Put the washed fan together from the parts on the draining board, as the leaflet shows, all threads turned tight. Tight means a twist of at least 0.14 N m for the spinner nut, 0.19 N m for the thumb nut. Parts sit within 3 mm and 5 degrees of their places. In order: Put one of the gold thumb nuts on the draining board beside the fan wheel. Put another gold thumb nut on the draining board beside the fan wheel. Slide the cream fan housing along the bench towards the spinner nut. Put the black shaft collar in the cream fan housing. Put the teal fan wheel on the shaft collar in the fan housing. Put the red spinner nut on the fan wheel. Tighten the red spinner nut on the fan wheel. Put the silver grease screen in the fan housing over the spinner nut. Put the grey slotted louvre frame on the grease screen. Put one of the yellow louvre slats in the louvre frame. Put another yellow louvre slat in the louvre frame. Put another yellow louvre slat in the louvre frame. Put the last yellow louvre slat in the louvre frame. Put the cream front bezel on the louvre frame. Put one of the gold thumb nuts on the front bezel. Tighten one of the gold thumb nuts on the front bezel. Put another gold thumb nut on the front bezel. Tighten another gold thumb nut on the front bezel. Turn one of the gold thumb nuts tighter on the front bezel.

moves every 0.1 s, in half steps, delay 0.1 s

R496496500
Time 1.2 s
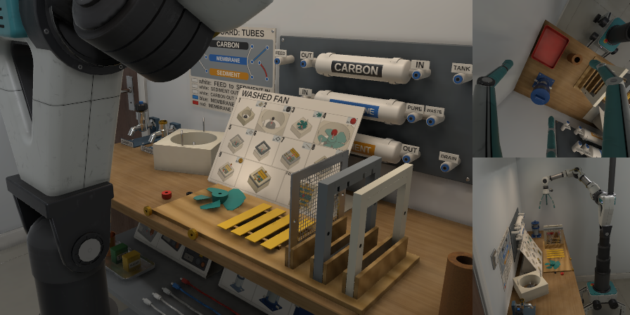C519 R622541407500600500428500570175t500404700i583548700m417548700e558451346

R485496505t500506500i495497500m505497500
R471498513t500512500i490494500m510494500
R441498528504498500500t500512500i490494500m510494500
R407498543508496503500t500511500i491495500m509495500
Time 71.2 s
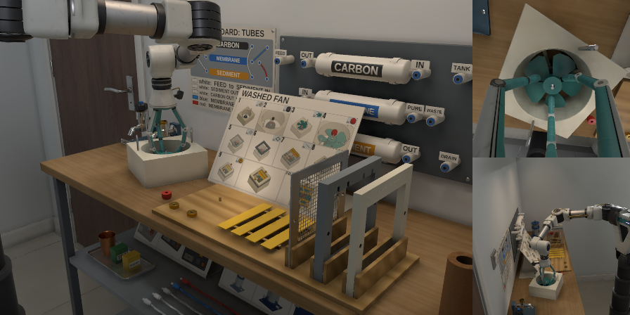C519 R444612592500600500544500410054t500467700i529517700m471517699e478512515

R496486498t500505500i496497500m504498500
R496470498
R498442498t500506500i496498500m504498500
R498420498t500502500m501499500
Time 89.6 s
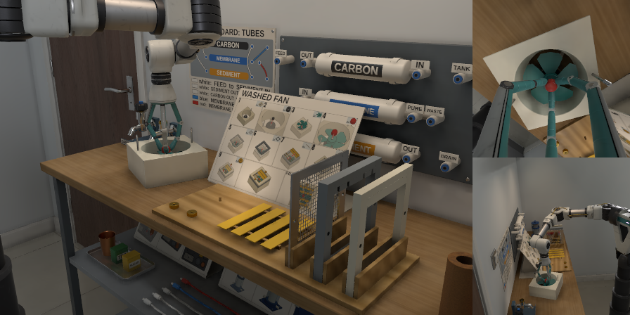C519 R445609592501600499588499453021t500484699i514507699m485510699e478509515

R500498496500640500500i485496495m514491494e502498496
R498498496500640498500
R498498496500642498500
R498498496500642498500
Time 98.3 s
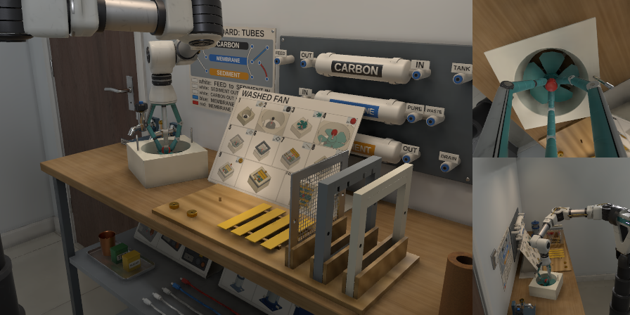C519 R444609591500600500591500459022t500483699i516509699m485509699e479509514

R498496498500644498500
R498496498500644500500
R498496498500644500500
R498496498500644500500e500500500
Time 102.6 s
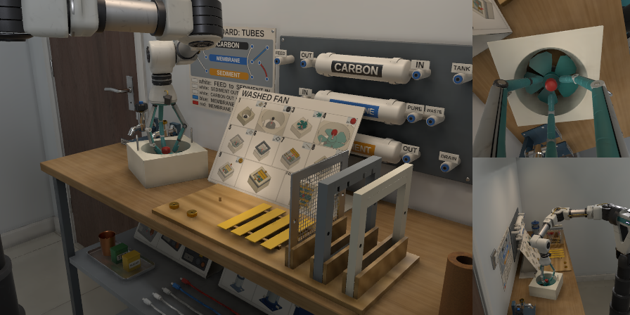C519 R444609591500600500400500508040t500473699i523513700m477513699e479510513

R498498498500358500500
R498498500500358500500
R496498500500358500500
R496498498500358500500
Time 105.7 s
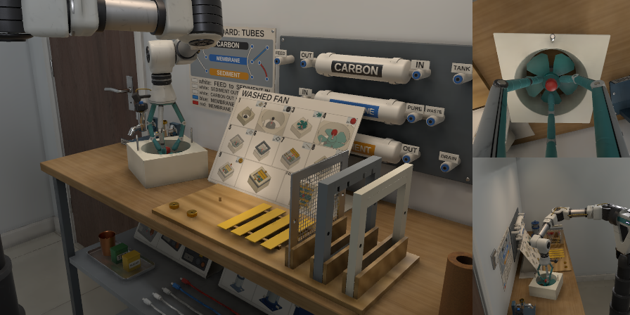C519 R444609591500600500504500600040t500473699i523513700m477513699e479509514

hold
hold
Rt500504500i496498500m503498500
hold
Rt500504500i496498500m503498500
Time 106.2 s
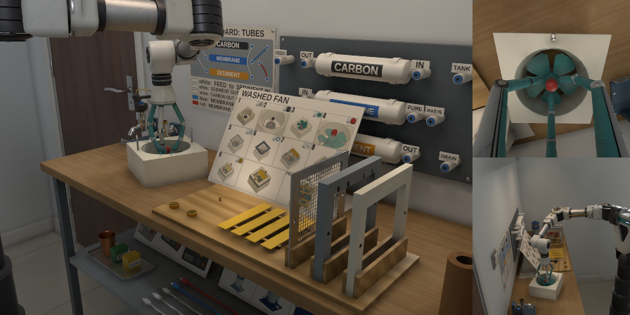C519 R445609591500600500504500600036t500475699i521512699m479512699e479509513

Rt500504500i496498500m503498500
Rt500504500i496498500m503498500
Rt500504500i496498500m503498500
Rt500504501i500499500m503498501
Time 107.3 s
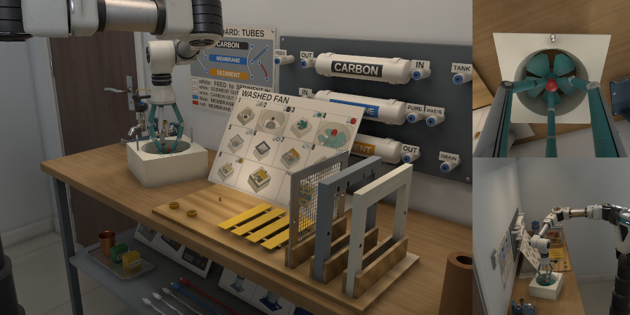C519 R445609591500600500504500600023t500483699i516509700m484509699e479509513

R498498500500608500500i489494496m510494496
R496498500500632500500t500508497m509493496
R496498500500640500500i488495496
R498498498500644500500
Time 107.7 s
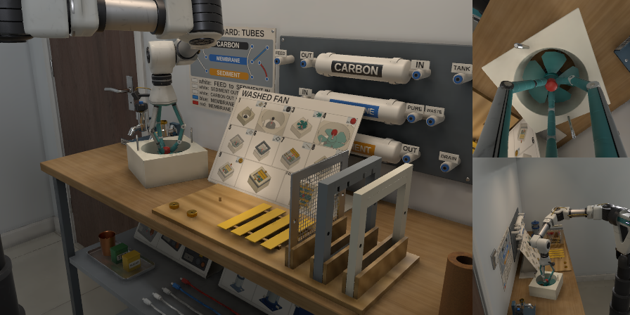C519 R445609591500600500560500580022t500483699i516509699m485509699e479509514

R498498498500644500500t500509497i487494496m510492496e500500500
R498498498500644500500t500510497m511492496
R498498498500644500500t500511497i485493495m512491495
R498498498500644500500
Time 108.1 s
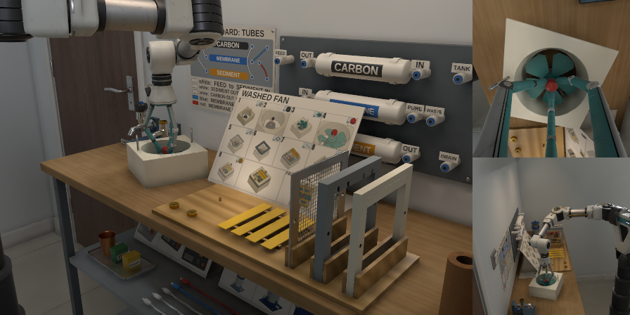C519 R445609591500600500600500510022t500483699i516509699m485509699e479509514

R498496498500644500500i486493495
R498496498498644500500
R496496498498644500500e500498500
R496496498500644498500
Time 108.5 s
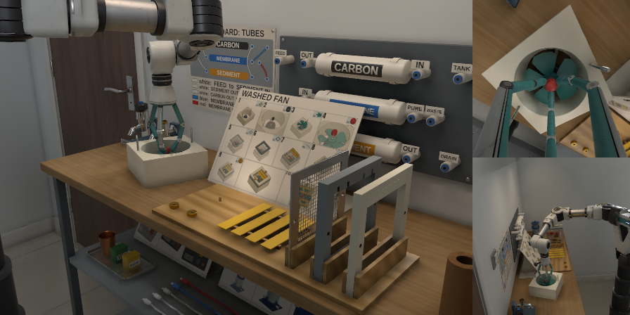C519 R445609591500600500574500433022t500483699i516508699m485508699e479510513

R496496498500644498500
R496498498500644498500
R498498498500644500500
R498496498500644500500
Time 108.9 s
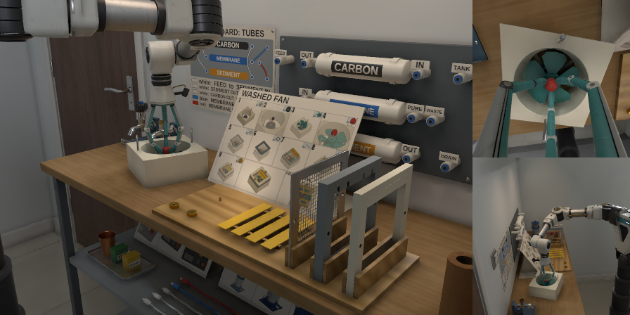C519 R445609591500600500500500400022t500483699i515508699m485508699e479509514

R498496498500644500500e500502500
R498496498500642500500
R498496498500642500500
R498496498500644500500
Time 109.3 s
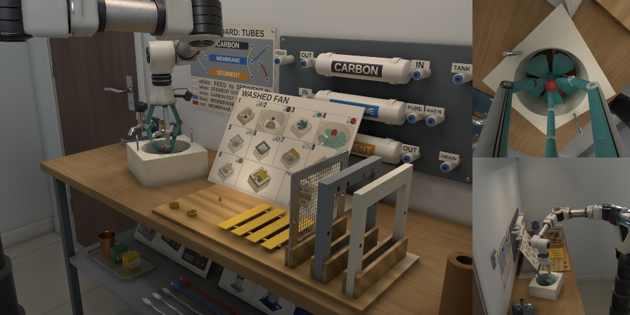C519 R445609591500600500426500432022t500483699i515509699m485508699e479510514

R496496498500644500500t500508498i492495498m508494497e500500500
R496496498500644500500t500509497i490494497m510493496
R496496500500644498500t500510497i489493496m512492496
R496496500500644500500t500511496i487492495m513491495
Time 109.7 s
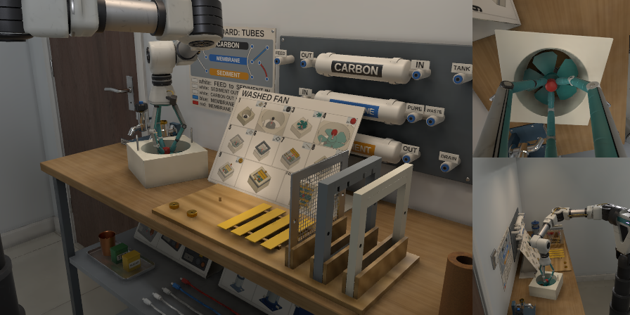C519 R445609591500600500400500509022t500483699i515509699m484509699e479510513

R498496500500618500500
R498496498500574500500
hold
hold
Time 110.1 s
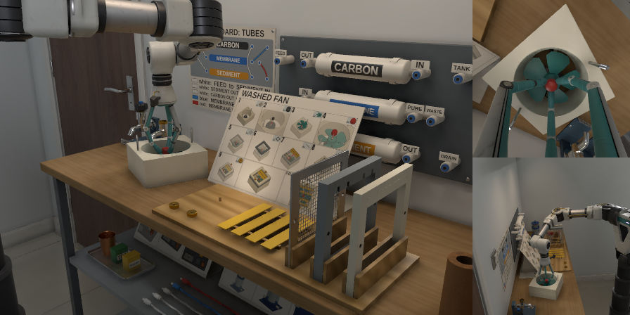C519 R445609591500600500422500563022t500484699i515509699m485509699e479510513

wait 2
Rt500508498i490494497m510493497
Rt500503499i497498499m503497499
Rt500499500i501500500m499500500
Rt500499500i501501500m499501500
Rt500498500i501501500m499501500
Rt500498500i502501500m498501500
Rt500494500i505502500m495502500
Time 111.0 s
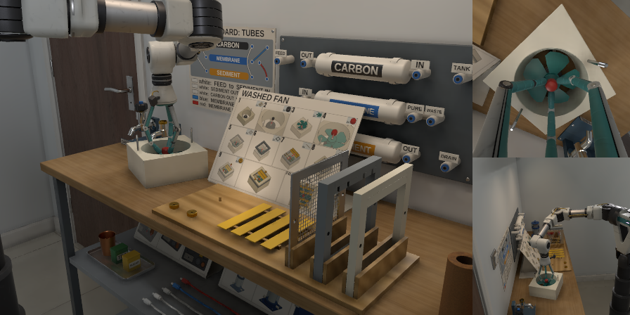C519 R445609591500600500425500566026t500482699i517510700m483511700e479510513

Rt500493500i505503500m495502500
Ri504502500m496502500
hold
hold
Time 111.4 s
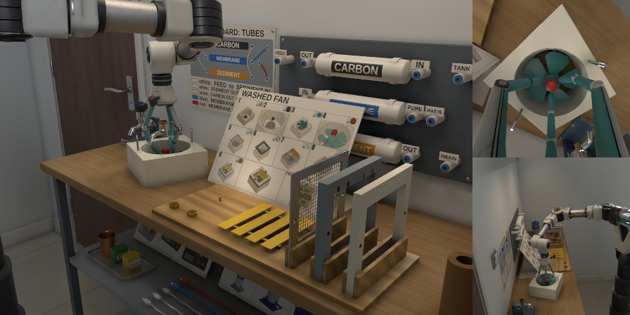C519 R445609591500600500425500566039t500474699i523513700m477513700e479510513

R496498500500496500500
R496500500500484500500
R496500500500444500500e500498500
R498498498500404500500
R498498498500374500500
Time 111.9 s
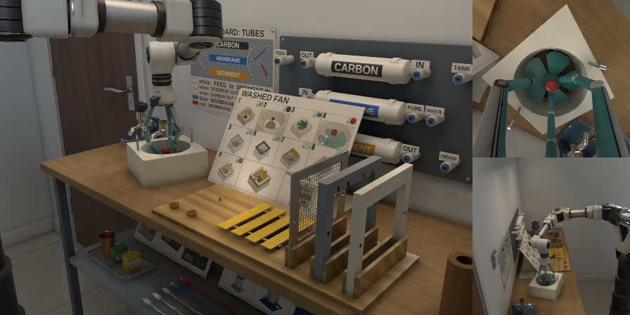C519 R445609591500600500419500558040t500474699i523513700m477513700e479510514

R498498498500364500500
R496498500500360500500
R496496500500358500500e500494502
R496496500500358500500
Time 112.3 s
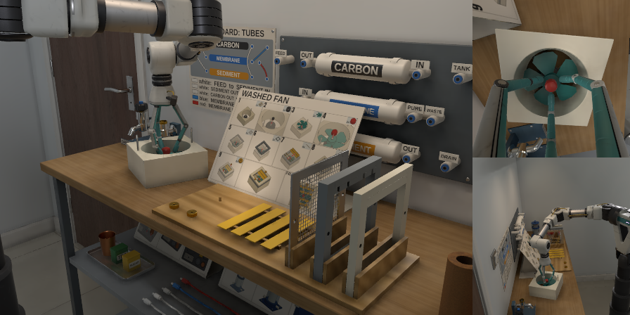C519 R445609591500600500400500497040t500474699i523513700m477513700e479510514

R498496500500358500500
R498498500500358500500
R498498498500358500500
R496498498500358500500
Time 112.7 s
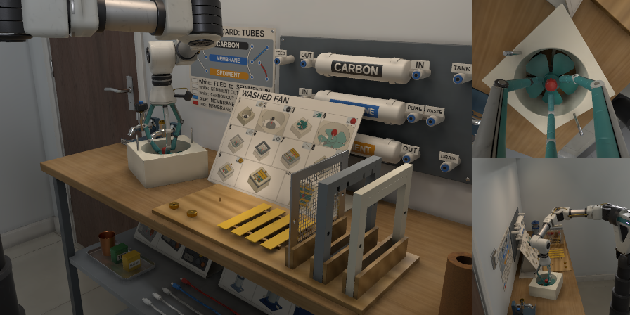C519 R445609591500600499442500418040t500474699i523513700m477513700e479509514

R496496498502358500500e502498496
R496498498500358500500
R498496500500358500500
R498498500500358500500
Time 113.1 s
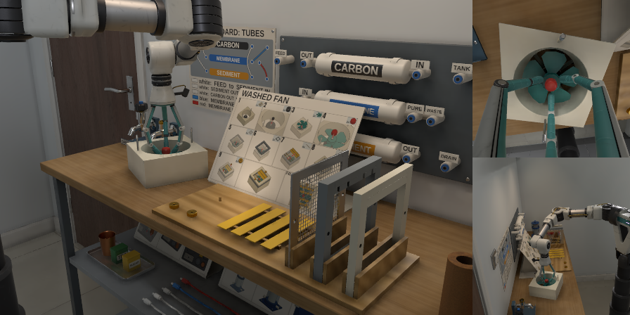C519 R445609591500600500521500402040t500474699i523513700m477513700e479509514

R498498500500358500500
R498498498500358500500e500498500
R496498498500358500500
R496496500500358500500
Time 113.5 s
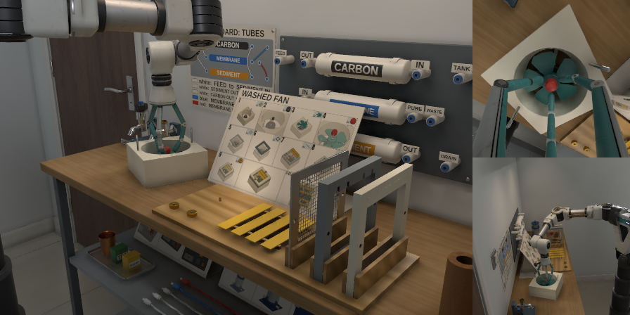C519 R445609591500600500586500449040t500474699i523513700m477513700e479509514

R496498500500358500500
R498498500500358500500
R498498498500358500500
R498498498500358500500e500496502
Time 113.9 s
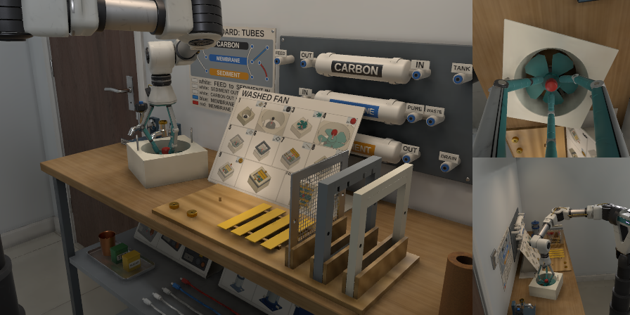C519 R445609591500600500596500528040t500474699i523513700m477513700e479509514

R498496498500358500500
R496496500500358500500
R496496500498366500500
R498498500498404500500
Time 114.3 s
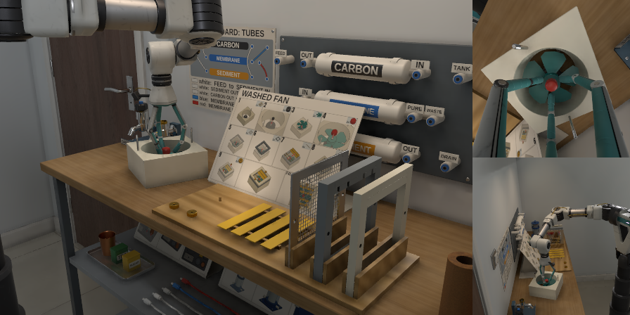C519 R445609591500600500545500589040t500474699i523513700m477513700e479508514

R498498500500446500500
R496498500500480500500
R496498498
hold
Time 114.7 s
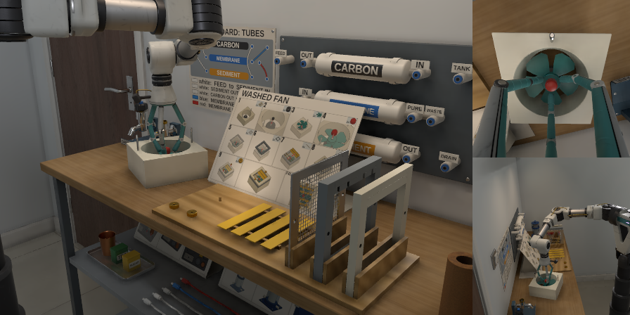C519 R445609591500600500504500600040t500474699i523513700m477513700e479509514

hold
Rt500504501i495497500m505498500
hold
Rt500504500i495497500m504497500
Rt500506500i495497500m504497500
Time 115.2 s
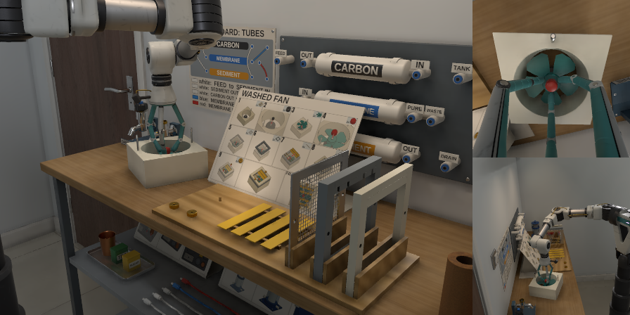C519 R445609591500600500503500600032t500477700i519511700m480512700e479509514

Rt500506500i495497500m504497500
Rt500505500i495497500m505498500
Rt500502499i497499499m502499499
Rt500505498i492496497m507496497
Rt500509497i487492495m512493495
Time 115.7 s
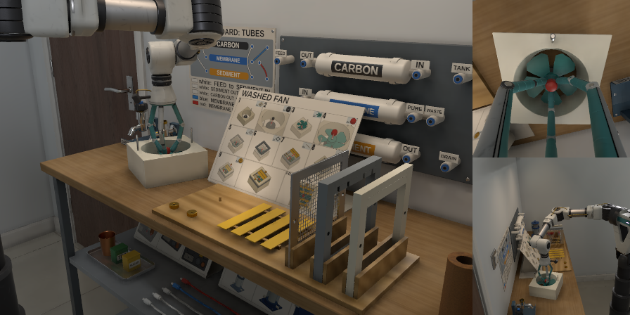C519 R444609591500600500503500600023t500483699i515509700m483509699e479509514

Rt500511497i485491494m515491495
R498496500500524500500t500511496i485491494
R498496498500568500500
R498496498500610500500
R498496498500632498500e500500500
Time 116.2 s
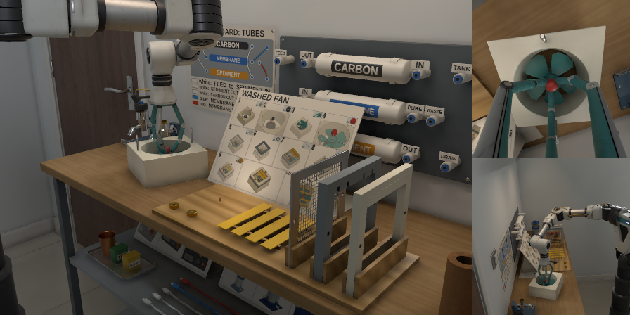C519 R445610591500600500525500597022t500484699i516508700m485509699e479509514

R496496500500640498500
R496496500500642498500
R498496500500644500500i483493494m512491495
R498496500502644500500e502500496
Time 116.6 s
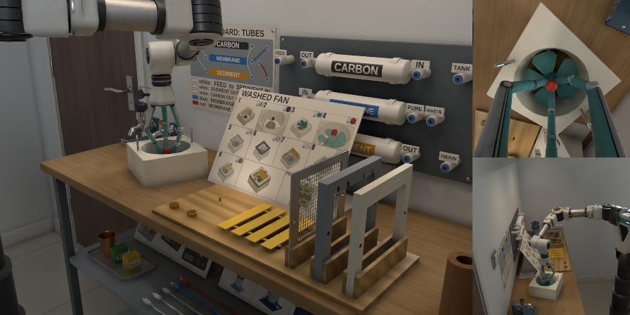C519 R445610591500600500587500549022t500484699i516508700m485510699e479509514

R498496498502644500500
R498496498500644498500
R498496498500644500500
R498496498500644500500
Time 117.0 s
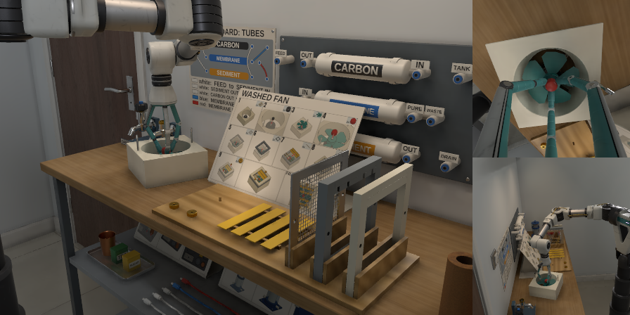C519 R445610591500600500595500469022t500483699i515508700m485509699e479509514

R498496498500644500500e500500500
R498496498500644500500
R498496498500644498500
R496496498500644498500
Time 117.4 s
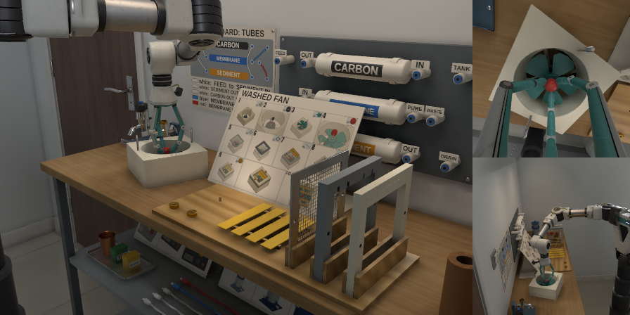C519 R445610591500600500541500409022t500483699i515508699m484509699e479509514

R496496498500644498500
R496496498500644500500e500500500
R498494498500644500500
R498494498500644500500
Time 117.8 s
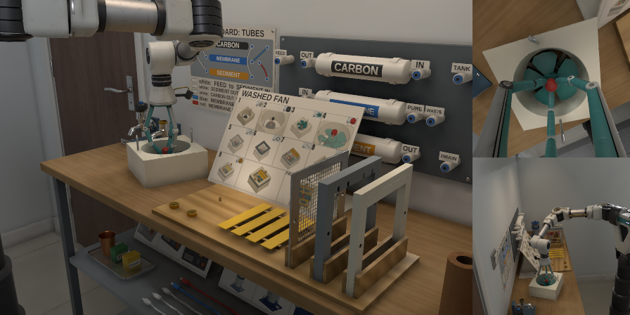C519 R445610591500600500460500408022t500483699i515508699m484509699e479510514

R498496498500644500500
R496496498500644500500
R496494498500644498500
R496494498500644498500e500498500
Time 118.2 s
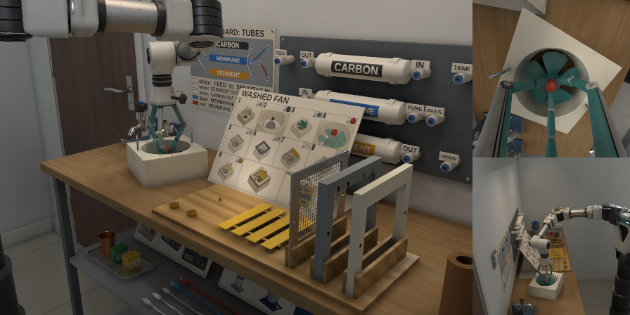C519 R445610591500600500405500468022t500483699i515509699m484509699e479510513

R496494498500644500500
R498494498500644500500
R498494498500618500500
R498494500500574500500
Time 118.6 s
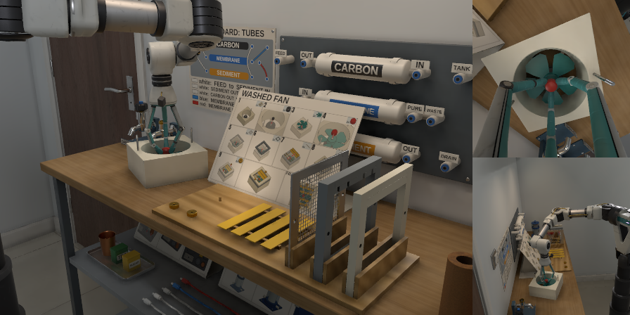C519 R445610591500600500412500548022t500483699i515509700m484509699e479510513

hold
hold
hold
hold
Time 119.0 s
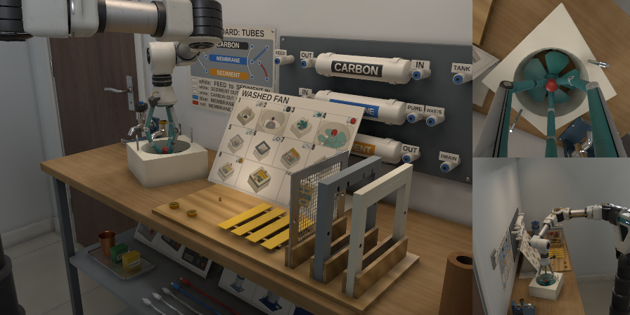C519 R445610591500600500425500567022t500484699i515509700m484509699e479511513

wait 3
R496492498
hold
hold
Rt500508498i488494496m510493496
Rt500503500i496498499m504498499
R498492500t500499500i501500500m499500500
Ri501501500m499501500
Rt500498499i501501499m498501499
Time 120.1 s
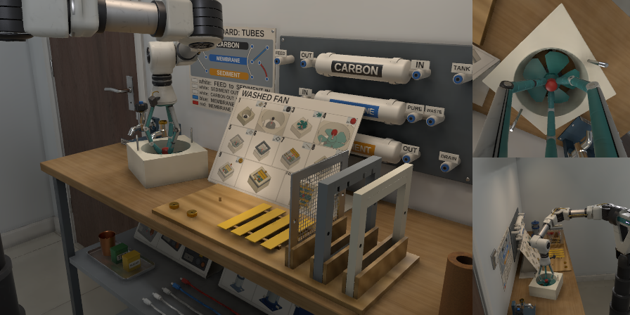C519 R445609591500600500425500567025t500482699i516510700m483510700e479510513

Rt500498500i501501500m498501500
Rt500494500i506503500m495503500
R496498498t500494500i506503500
Rt500495500
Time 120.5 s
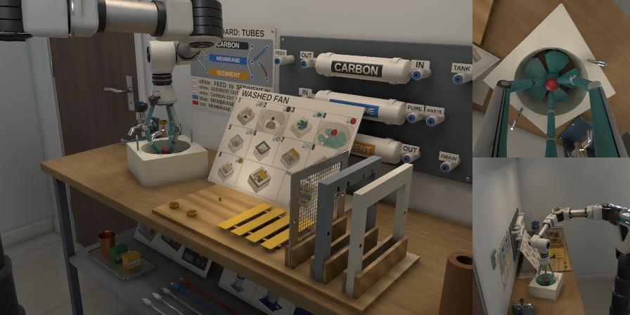C519 R445609592500600500425500567034t500477699i520512700m479512699e479510513

hold
hold
R498500498500494500500
R498500500500482500500
R498500500500448500500
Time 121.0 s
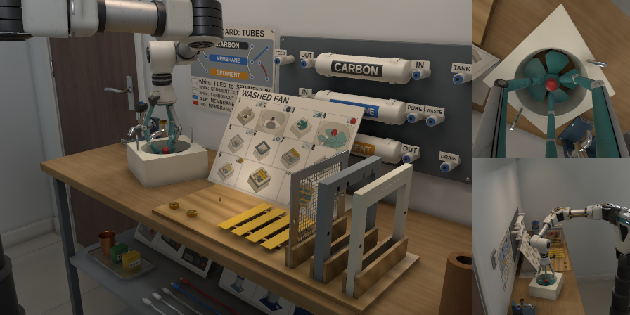C519 R445609591500600500425500567040t500474699i523513700m477513699e479510513

R496498500500410498500e500494502
R496498498500382498500
R496496498500370500500
R498496500500368500500
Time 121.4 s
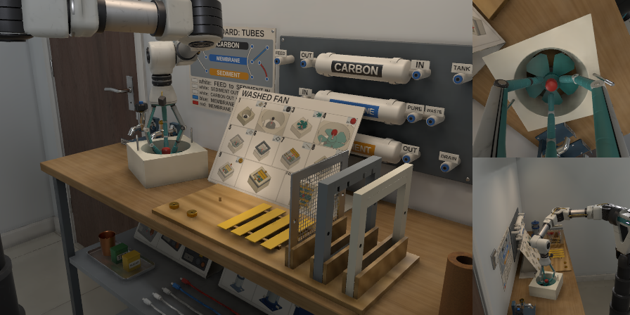C519 R445609591500600500404500529040t500474699i523513700m477513699e479510514

R498496500500366500500
R498498500500366500500
R496496500500366500500e500498500
R496498498500366500500
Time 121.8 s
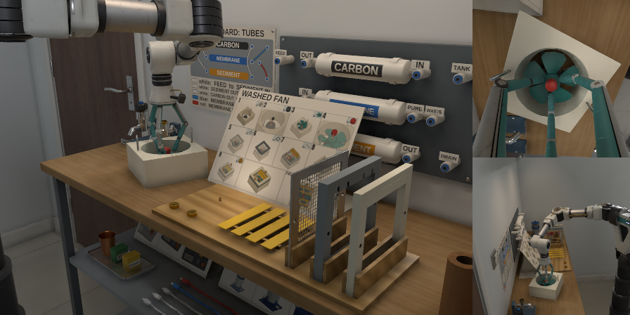C519 R445609591500600500407500463040t500474699i523513700m477513699e479510514

R496496498500366500500
R498498498500366500500
R498498500500366500500
R498498500500366500500e502496496
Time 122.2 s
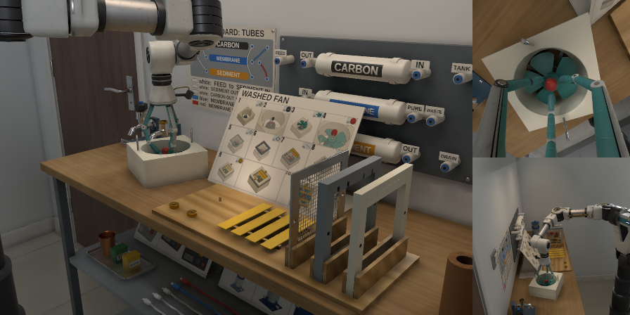C519 R445609591500600500469500405040t500474699i523513700m477513699e479510514

R496496500500366500500
R496496500500366500500
R496498498500366500500
R498498498500366500500
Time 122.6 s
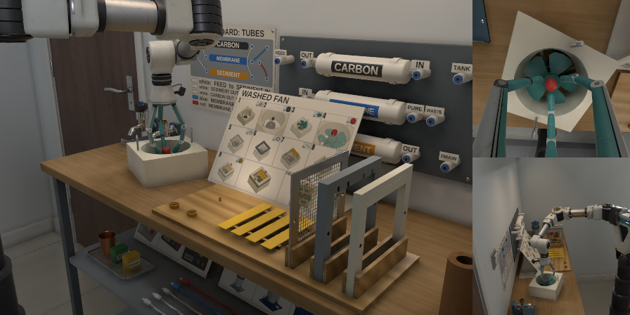C519 R445609591500600500544500410040t500474699i523513700m477513699e479509514

R498498498500366500500
R498498498500366500500e500498500
R496498498500366500500
R496498500500366500500
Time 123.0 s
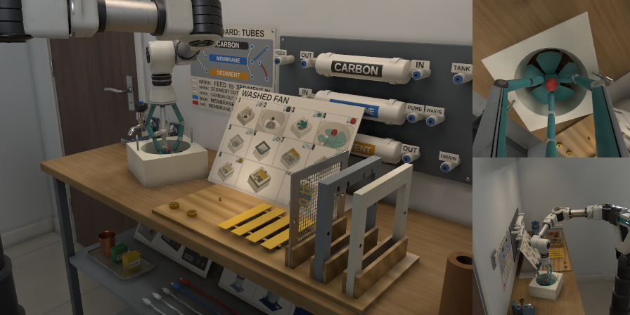C519 R445609591500600500591500458040t500474699i523513700m477513699e479509514

R496498500500366500500
R498498500500364500500
R498496500500364500500
R498498498500366500500e500496502
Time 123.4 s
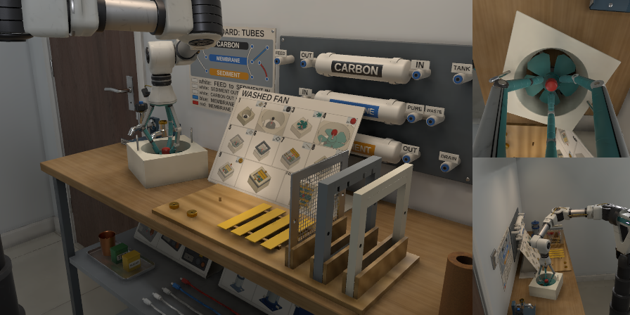C519 R445609591500600500590500543040t500474699i523513700m477513699e479509514

R498498498500374500500
R498498500500410500500
R496496500500450500500
hold
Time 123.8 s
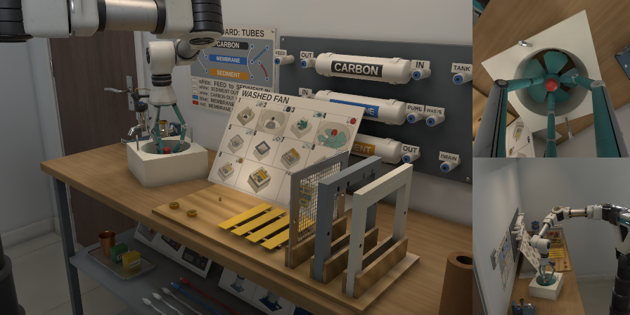C519 R445609591500600500540500592040t500474699i523513700m477513699e479508514

hold
hold
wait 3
R498500498
hold
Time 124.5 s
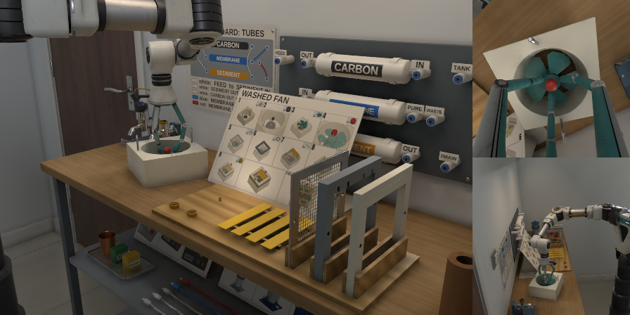C519 R445609591500600500532500595040t500474699i523513700m477513699e479508514

hold
hold
Rt500501501i497498500m502499500
Rt500504501i495497500m504498500
Rm504498500
